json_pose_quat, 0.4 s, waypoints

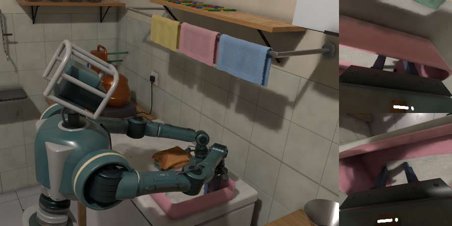R 601 -83 19, -2 3 -100, -100 -2 2, 44. L 613 0 20, -3 -23 -97, 100 0 -3, 45. Base. Camera -287 -1049 927, 51 77 -39, 85 -52 8
{"right": {"position": [0.601, -0.083, 0.019], "rotation": [0.003, -0.713, 0.701, 0.020], "gripper": 0.044}, "left": {"position": [0.613, 0.000, 0.020], "rotation": [0.070, 0.700, 0.705, -0.090], "gripper": 0.045}, "base": [0.000, 0.000, 0.000]}

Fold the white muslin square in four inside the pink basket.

{"right": {"position": [0.601, -0.083, 0.014], "rotation": [0.004, -0.714, 0.700, 0.023], "gripper": 0.039}, "left": {"position": [0.612, -0.001, 0.015], "rotation": [0.068, 0.700, 0.705, -0.090], "gripper": 0.040}}
